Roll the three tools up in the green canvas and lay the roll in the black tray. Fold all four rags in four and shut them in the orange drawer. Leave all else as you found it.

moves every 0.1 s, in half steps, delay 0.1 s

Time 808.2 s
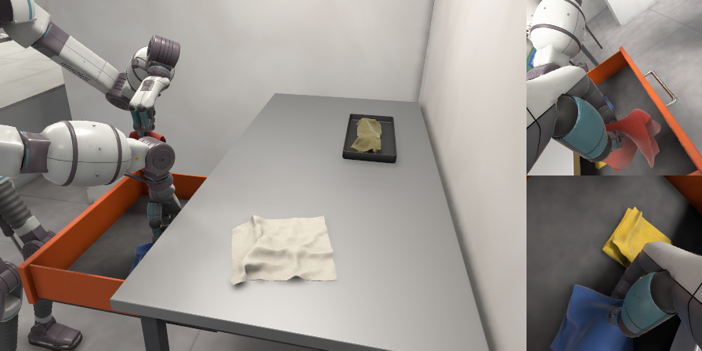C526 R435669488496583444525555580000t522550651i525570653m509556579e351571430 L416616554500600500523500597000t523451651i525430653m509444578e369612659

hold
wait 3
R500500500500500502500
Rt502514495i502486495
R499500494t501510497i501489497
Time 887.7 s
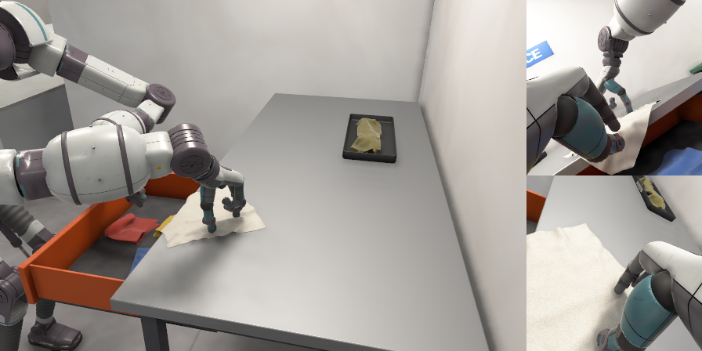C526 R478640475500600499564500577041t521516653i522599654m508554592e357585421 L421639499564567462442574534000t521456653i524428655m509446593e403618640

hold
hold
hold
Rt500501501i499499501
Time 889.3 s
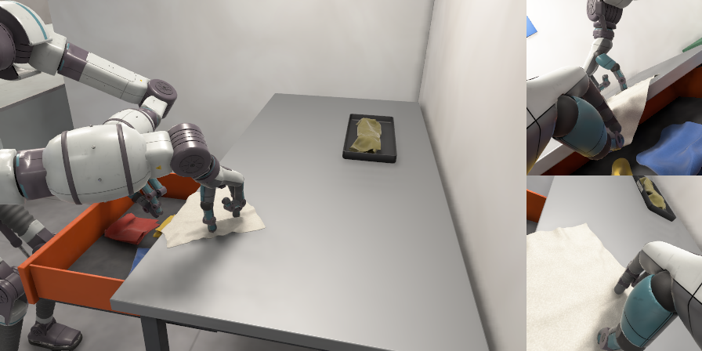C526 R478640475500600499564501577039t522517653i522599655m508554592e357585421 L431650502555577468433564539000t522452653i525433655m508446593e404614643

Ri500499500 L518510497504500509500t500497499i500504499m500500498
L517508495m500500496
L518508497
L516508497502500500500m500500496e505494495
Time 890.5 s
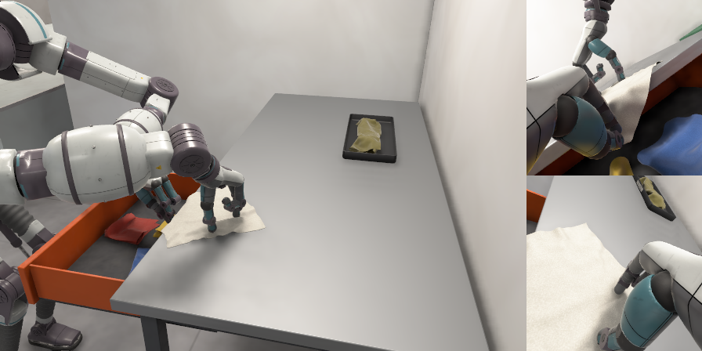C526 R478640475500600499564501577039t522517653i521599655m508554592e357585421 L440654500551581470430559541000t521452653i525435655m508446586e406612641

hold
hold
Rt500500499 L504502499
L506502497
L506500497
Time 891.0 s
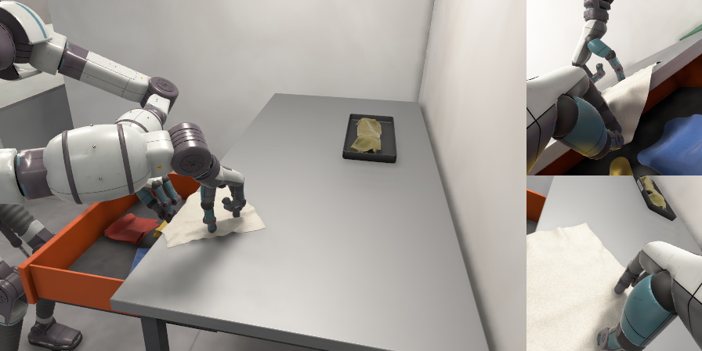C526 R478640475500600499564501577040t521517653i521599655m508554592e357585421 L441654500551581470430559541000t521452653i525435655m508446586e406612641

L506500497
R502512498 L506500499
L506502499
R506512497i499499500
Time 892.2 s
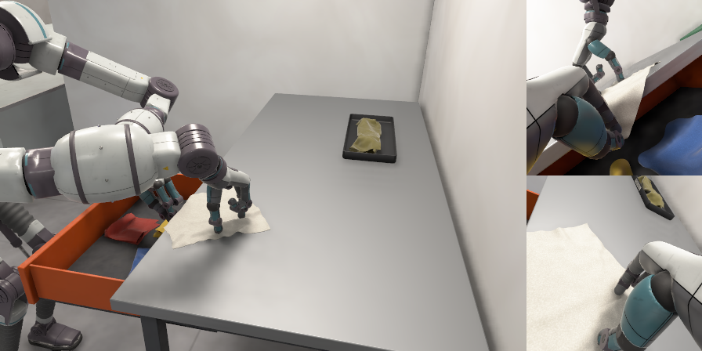C526 R482640474500600499563501577039t521516653i521597654m508554592e360585424 L442654499551581470430559541000t521452653i525435655m508446586e406612641

R513510496
R513510496i499503501
R513510496
R513510496
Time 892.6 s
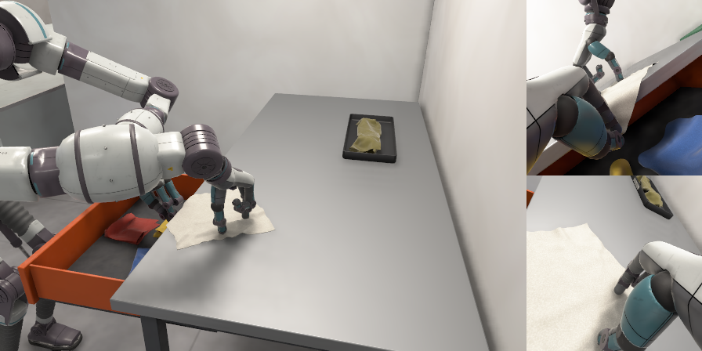C526 R485640473500600499563501577039t521516653i521598655m508554592e362585426 L442654499551581470430559541000t521452653i525435655m508446586e406612641

R513512496i500503500e512492510
R516512497
R515512495
R518512497
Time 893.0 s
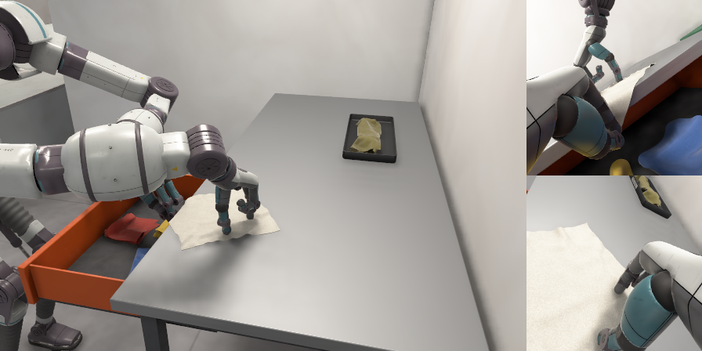C526 R487640473500600499563501577040t521516653i522600655m508554592e364584427 L442654499551581470430559541000t521452653i525435655m508446586e406612641

R517512495i499502500
R517512495
R517512495
R517512495i499501500
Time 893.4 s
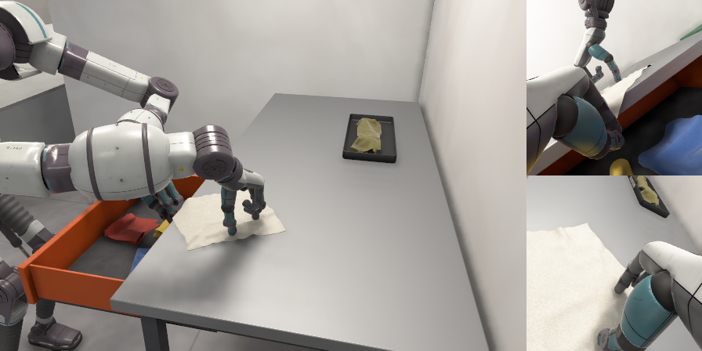C526 R491640472500600500563501577040t521516653i521600655m508554592e367584430 L442654499551581470430559541000t521452653i525435655m508446586e406612641

R517512495
R519512494
R519512494
Ri500500501
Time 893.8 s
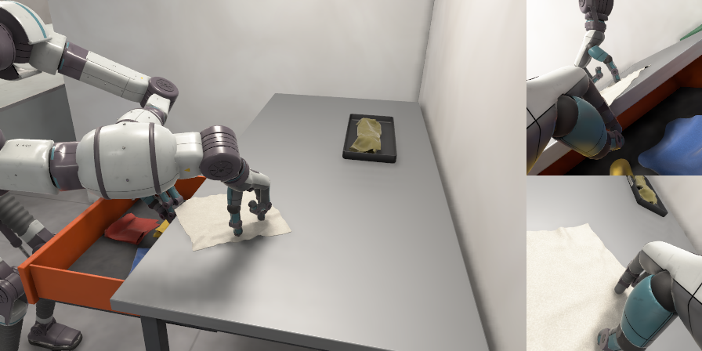C526 R494640471499600500563501577040t521516653i521600655m508554592e370584434 L442654499551581470430559541000t521452653i525435655m508446586e406612641

hold
R502512498i500501500
hold
R502512498 L500502500
Ri499500500 L492498503
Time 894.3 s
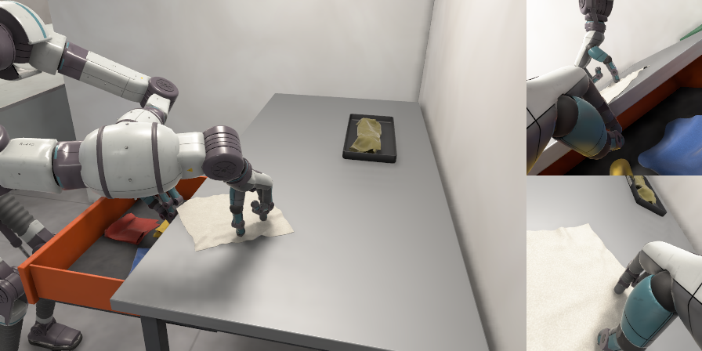C526 R495640471500600500563501577040t521516653i522600655m508554592e371583435 L442654499551581470430559541000t521452653i525435655m508446586e406612641

L483496507e499498506
L477494508e499496508
L477492508e499498508
L483490507e499498508
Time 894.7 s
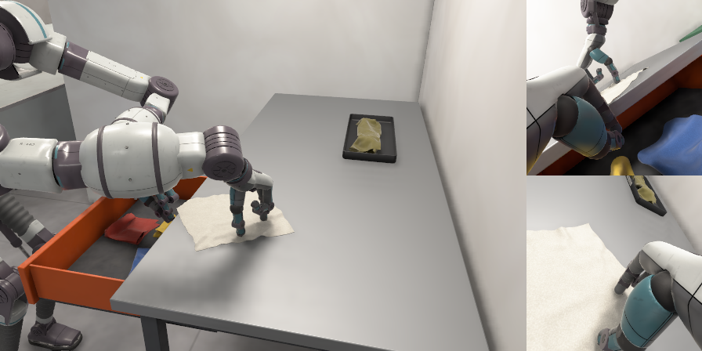C526 R495640471500600499563501577040t521516653i521600655m508554592e371583435 L438652501551581470431559541000t521452653i525435655m508446586e406612642

L487488506
L493484507501498504500t500498499i500501499m500500501
L495484507503498506500t500499500i500498500m500500505
Ri501500500 L499480506503496508500t500504500i499493500m500500507
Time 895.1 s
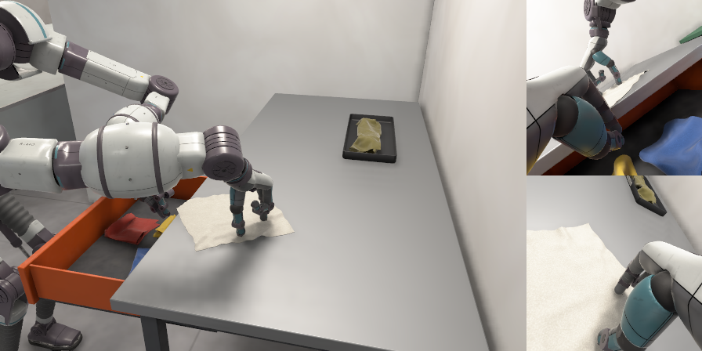C526 R495640471500600499563501577040t521516653i521600655m508554592e371583435 L435649502550582471429558541000t521452653i525434655m508446586e406611644

L501478508503496508500t500502500i500497500
L502476510503496508500t500505500i499495500e512476500
Ri500499500 L500474510505498507500t500502500i500498500e513474502
L502470512505498507500t500505500i499495500e511476502
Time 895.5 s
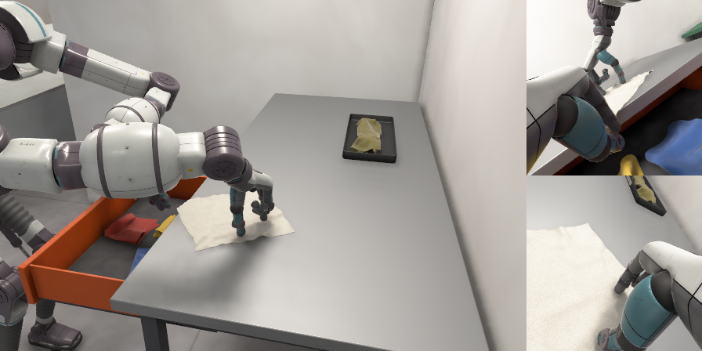C526 R495640471500600499564501577040t521516653i522600654m508554592e371583435 L435645504547585474426553540000t521455653i524429655m508446593e407608644

L503468514505496507500t500502500i500498500e509478504
L503466514503496508500t500505500i499495500e509476504
L504462513503496508500t501502500i500498500e511472504
L505462515503496508500t500505500i499495500e511472506
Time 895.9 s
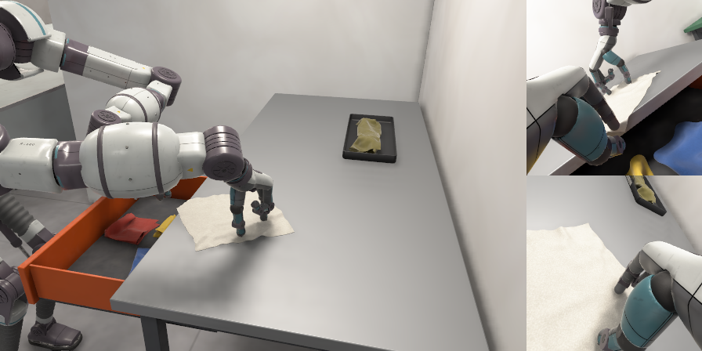C526 R495640471500600499564501577040t521516653i521600654m508554592e371583435 L435638507543587477422549540004t521459653i524425655m508446593e409603645

L505460515505496507500t500502500i500498500e511470506
Ri500499501 L507456517505496507500t500505500i499495500e511466506
L507458517t500507500i499493500
L506474511503498504500t500510500i499491500
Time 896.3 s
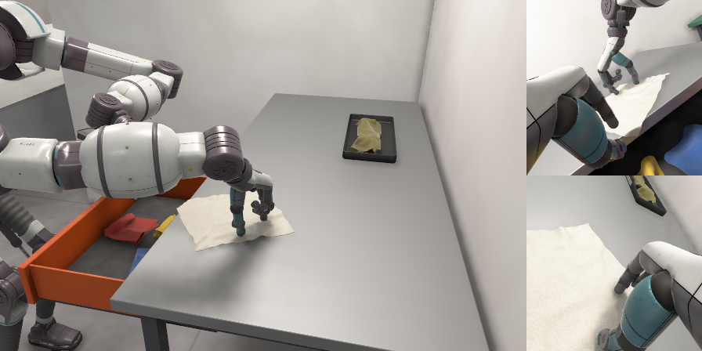C526 R495640471500600499564501577040t521516653i521599655m508554592e371583435 L436629511539590481419544539010t521464653i523420655m508446593e411597646

Ri500499500 Li499493500
hold
hold
Ri500499500 L502500500
hold
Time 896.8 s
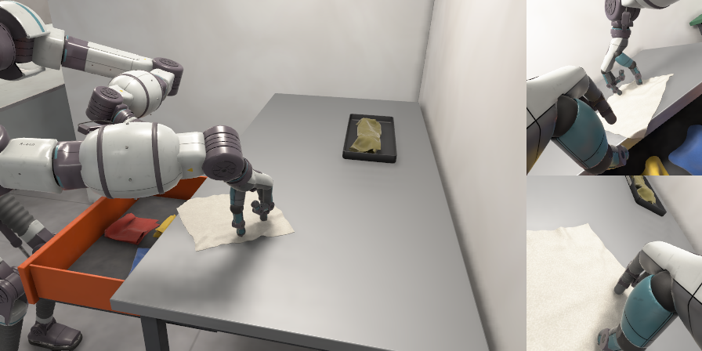C526 R495640471500600499564501577040t521516653i521599655m508554592e371583435 L436627512538591482418542539023t521472653i522412655m508446593e412595647

hold
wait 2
R509512494 L504496501500498502500i500499500
R519512492496502503500 L506492501501496506500
R525512491 L508488501503496506500
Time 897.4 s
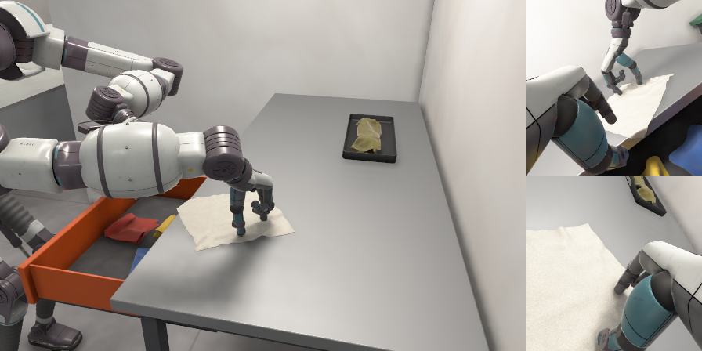C526 R496640471500600499563501577039t521516653i522599655m508554592e372583436 L436626512538591482418542539023t521472653i522412655m508446593e412594647

R524510489496504503500 L510490500503496506500t500501501i499499500
R524510487 L510490500503496506500
R522510488498504500500 L508492501501494508500t501501500i500499500
R521510490i499502499 L508492501501494508500
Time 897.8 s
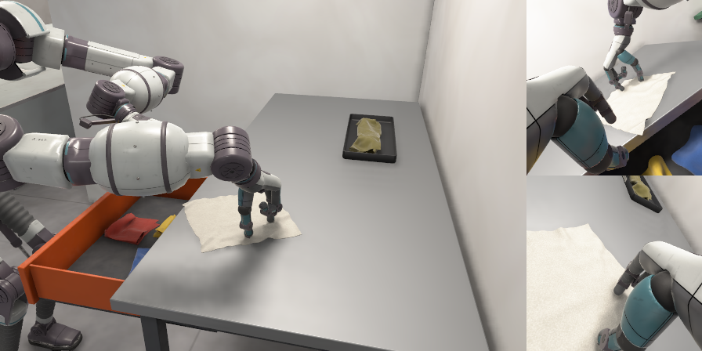C526 R501640469499600499565501576039t521516653i522597655m508554592e376582441 L437624513535592485415538537025t521473654i522411655m508446593e413593645

R517510491 L508490501503496506500
R515510491496504503500i499503500 L510490500503496506500t500501500i500499500
R513508492 L510492500503494506500
R509508492 L510494498503494506500t500501500
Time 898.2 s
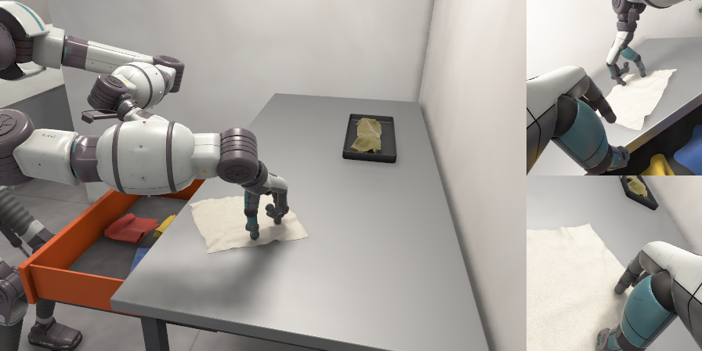C526 R504640467499600499566501575039t521516653i521598654m508554592e379581445 L439622513531594487412533534025t522474653i522410655m508446593e414591644

R504510491498504500500 L510492498503496506500t500501500i500499500
R502510489498506500500 L512492498501496506500t500501500e506486491
R498510488498508500500 L512494498501496506500t500501500
R496510487498510502500 L512496498503494506500t500501500i499499500
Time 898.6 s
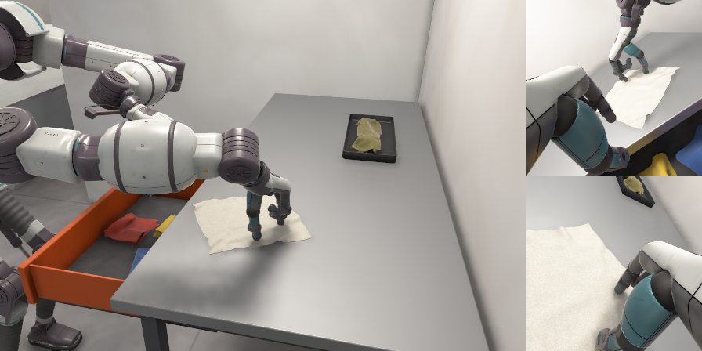C526 R505640466499600499568501573040t521516653i521600654m508554592e379581446 L440620513527596490410529531027t522475653i522409655m508446593e415589641

R493510483498510502500e488496478 L512496498503494508500t500501500
R492510481498510502500t500501500i501499500 L511496496503496506500t500502500i499499500
R492510477498510502500t500505500i501494500m500500499 L511498496503496506500t500501500
R490510477498510502500t500509500i501490500m500500496 L511500496503496506500t500501500i500499500
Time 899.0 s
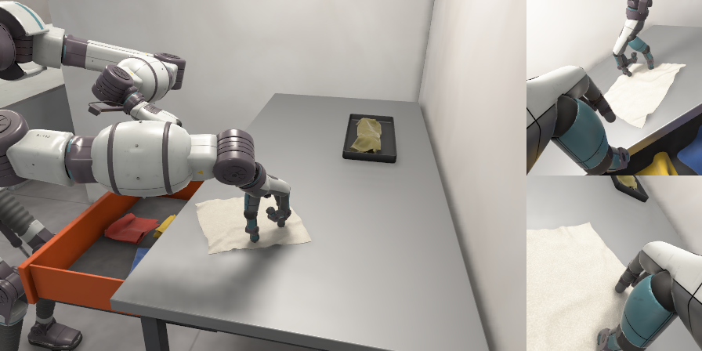C526 R504640464499600499573501569041t521517653i521602654m508554592e377580442 L442619513523597492407525529028t521476653i522408655m508446593e417588639

R489510476498510502500t500511499i501487499 L512500498501494506500t500501500
R489510474498510502500m500500496 L512500498501494506500
R487510476498510502500t500504500m500500496 L511500496501494506500
R487508476498510502500i500498501m500500496 L513502494501494504500
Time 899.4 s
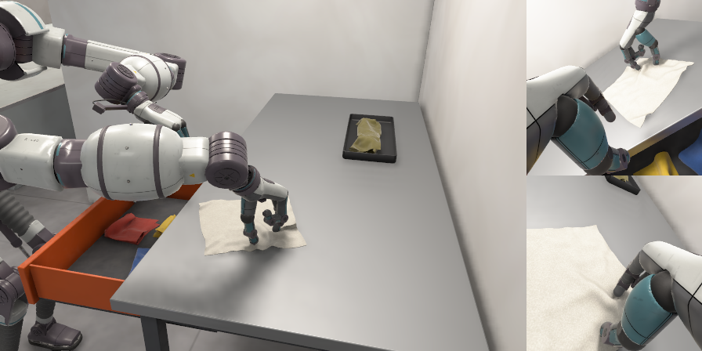C526 R502640459499600500577501564025t521527652i522592654m508554588e373581437 L444619513520598494405521525030t521477653i522407655m508446593e417588637

R487508476498508502500m500500496 L513502496501494504500i500499500
R490510477498508502500t500499501m500501498 L513502496501492504500
R490510477498510502500t500495500i500501500m500501508 L513500496501492504500
R490510477498510502500t500491500i499505500m500500509 L515502493501494504500
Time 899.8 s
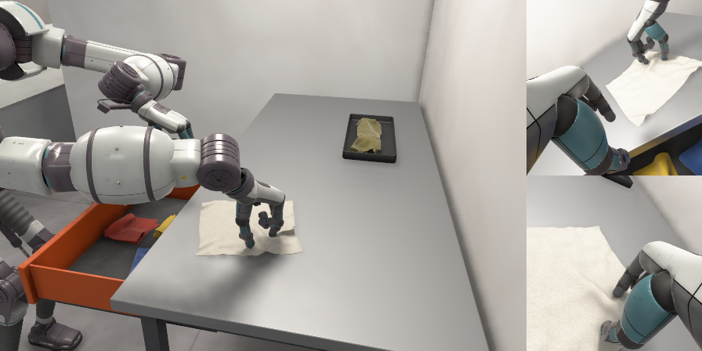C526 R500639455499600499581501559024t521528653i522592655m508554583e370581433 L447619512517598495404517521030t521477653i522407655m508446593e418588634

R492510479498510502500t500490500i499509500 L515500493501494504500
R492510481498510502500i499509500 L515500493501494504500e504492487
R495510485498510502500t500499500i499504500m500500501 L517502495501492506500t500501500
R496506489498508500500t500499500i499502500 L517502495501492506500
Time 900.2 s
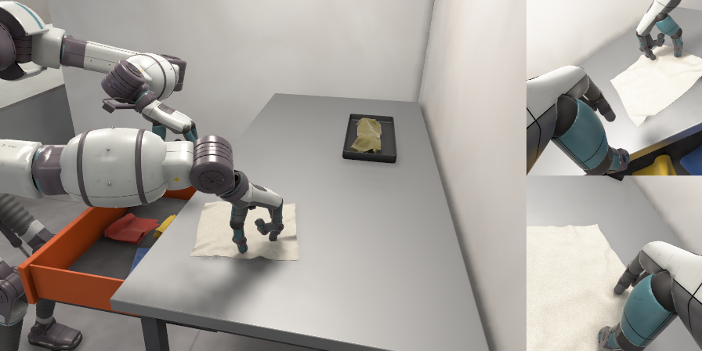C526 R499640451499600499585501553038t521518653i521600654m508554592e367581429 L449619511514599497402514516031t521477653i522407655m508446593e419587631

R499498492498508502500t500501500i500499500 L517504495501494504500
R498486490498508502500t500502500 L517502493501494504500
R499474494500508502500t500509500i501492500m500500498 L517502493501494504500
R497466496500508500500t501517498i502484499m500499496 L517500493501494504500
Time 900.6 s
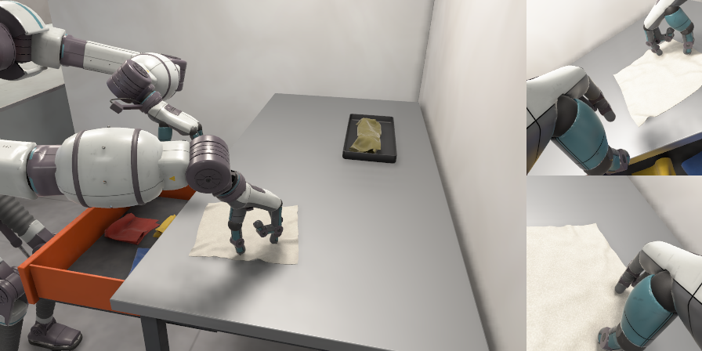C526 R498639449498600499588502548038t521519653i521601654m508554593e365580427 L453620510510599498401511512031t521478653i522407655m508446593e419587628

R497466496500506500500t500499500i500499500m500500501e496476489 L517500493501494504500
R499466494500506500500t500495500i500502500m500500502 L517502493501492504500
R499468492500508500500i499503501 L517502493501492504500
R496476489500510500500i499500500 L519504492501494504500
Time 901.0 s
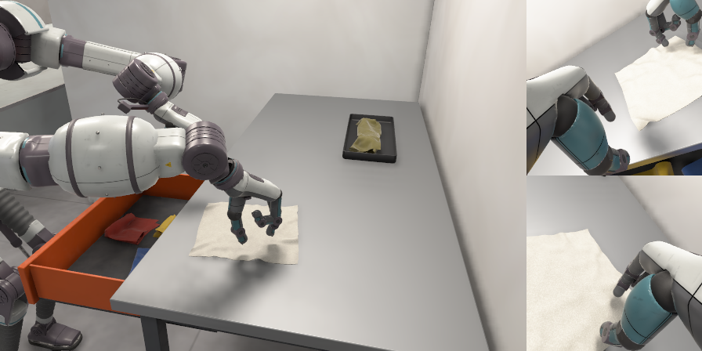C526 R498631448499600499590502544030t521524653i522595654m508554592e364576425 L456620508507600499400507507031t521478653i522407655m508446593e420587625

R493478485500512500500 L519502492501494504500
R491480483500514500500 L519504490501494504500e503494485
R488480480500516502500 L519502490501494504500t500501500i499499499
R483482475500514502500 L521504490501494504500
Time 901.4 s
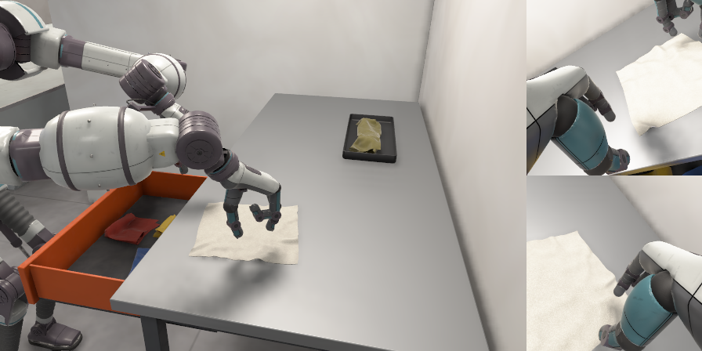C526 R497626445499600499593502536032t521522653i521595654m508554593e362573422 L460620507504600499400504502031t521478653i522407655m508446593e420586621

R483484473500514500500 L521504490501492504500i500499500
R480486469500514500500 L521506490501492504500
R480486471500514500500 L517504491500494502500
R486490480 L511504496
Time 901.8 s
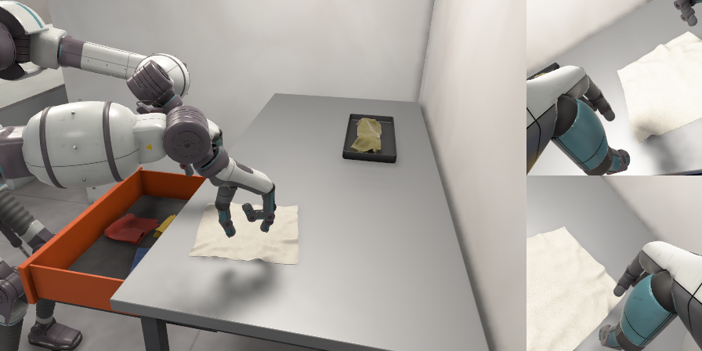C526 R493623440498600500597502525032t521522653i521595654m508554593e357571417 L464621505501600500400501497033t521479653i522405655m508446593e421586617

L504502499500498500500
hold
R502500502
hold
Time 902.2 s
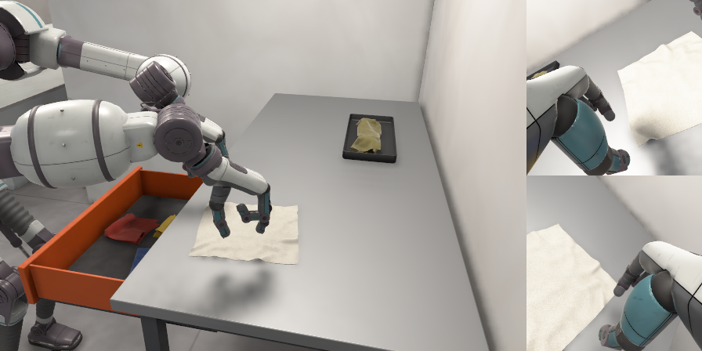C526 R491622437498600500598502522032t521522653i521595654m508554593e355571416 L465622504500600500400500495033t521479653i522405655m508446593e421586615

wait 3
L500500500
hold
hold
R499506504500506500500 L523506492500502500500
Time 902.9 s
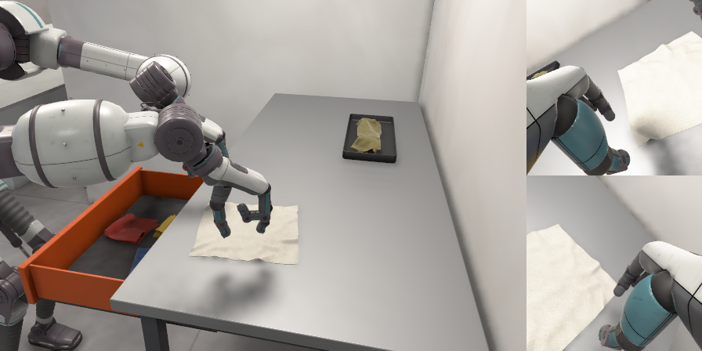C526 R491622437498600500598502522032t521522653i521595654m508554593e355571416 L465622504500600500400500495033t521479653i522405655m508446593e421586615

R498514511500510500500 L546514485500504500500e502494487
R498518513500512500500 L558518481500506502500e503494481
R498518511500510500500 L556518482500506500500e501496482
R498518511500510500500 L554518484498506500500e501500482
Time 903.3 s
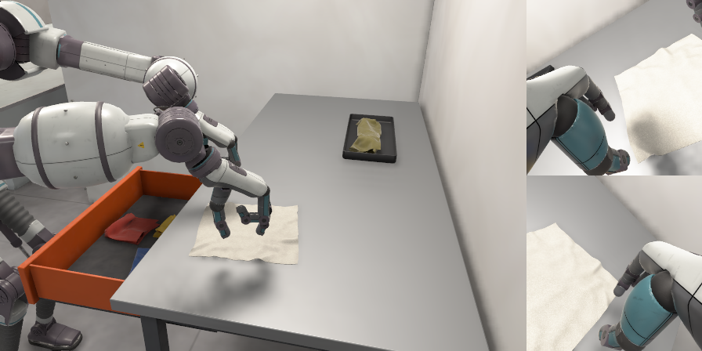C526 R491624439498600500599502515032t521522653i521595654m508554593e355571415 L474624501499600501400499498033t521479653i522405655m508446593e421585613

R498516511500510500500 L550516487
R496518511500512500500e500500498 L546516485498504498500
R498516509500512500500e500496498 L544516486500506498500
R497516507500512500500 L541516488500506498500
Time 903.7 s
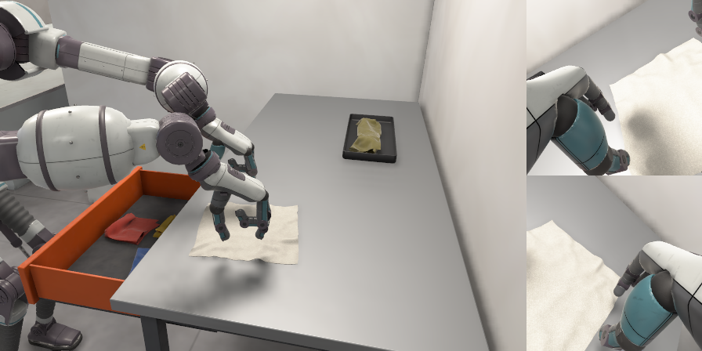C526 R491628441498600500600502508032t521522653i521595654m508554593e354572415 L484628498499600500400499501033t521479653i522405655m508446593e421585608

R498516509500510500500 L535518490498506498500
R498516509500510500500 L530516488498506498500
R499518506500510500500 L527518491500504500500
R499518504500512500500 L521518494500504500500
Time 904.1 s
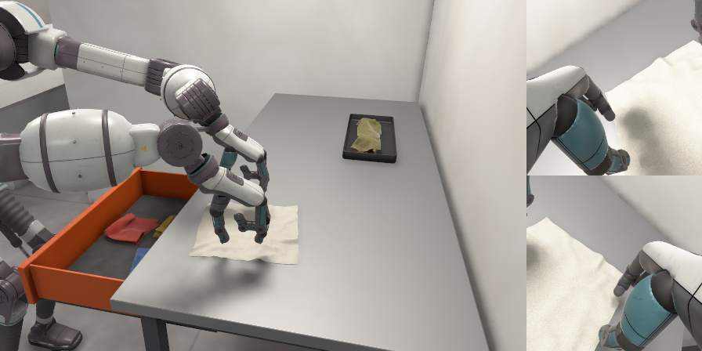C526 R490631443498600500600502500032t521522653i521595654m508554593e354572415 L491631496498600500400498506033t521479653i522405655m508446593e421586605

R498518502500512500500 L517518495500506500500
R498518502498510500500 L512516498
R500516502498510500500 L508516497498504498500
R500516502 L504518499
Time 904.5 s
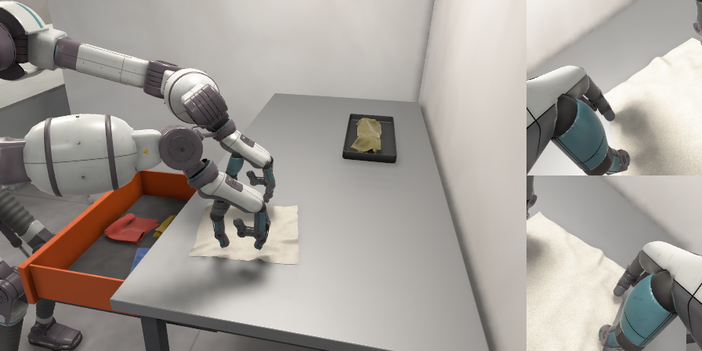C526 R490635444498600500600502492032t521522653i521595654m508554593e354574415 L495635495498600501400498509033t521479653i522405655m508446593e420587602

R500516500 L502518500500502500500
R500518500 L500516500e500500500
R500518500 L500518498
R500518500 L500516500
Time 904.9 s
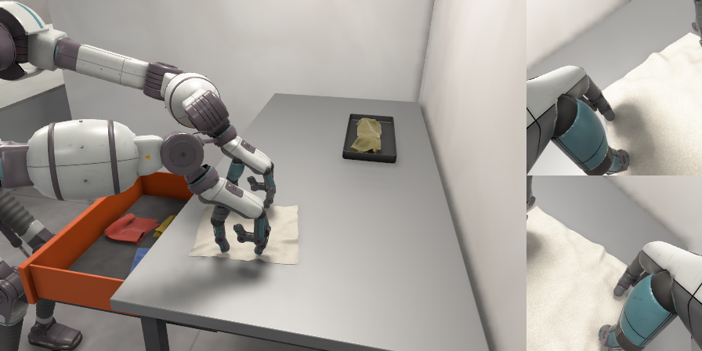C526 R490638444498600500599502490032t521522653i521595654m508554593e354575416 L495639495498600500401498510033t521479653i522405655m508446593e420588602

R500516500 L498518500
R498514500 L500512502
R500514500
Ri500499500
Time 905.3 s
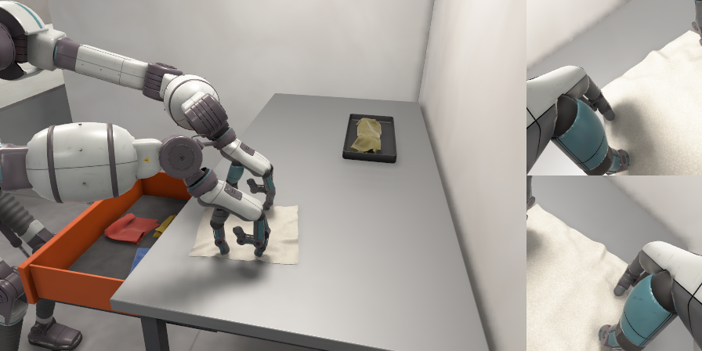C526 R490639444499600500599501490032t521522653i521595654m508554593e354576416 L495640495499600500401499510033t521479653i522405655m508446593e420589602

hold
R500514500t500501501 Lt501498500i500502500
Rt500503500i500497500 Lt501497500i500503500
R502514500t501512499i502489499m500500497 L504510499t501492499i501508499m500500497
R504514499t502520496i503480497m500499496 Lt500499500i500501500m500500501
R504514499t501522495i503477496m500500496 L506510499t499498500i500503500m500500501
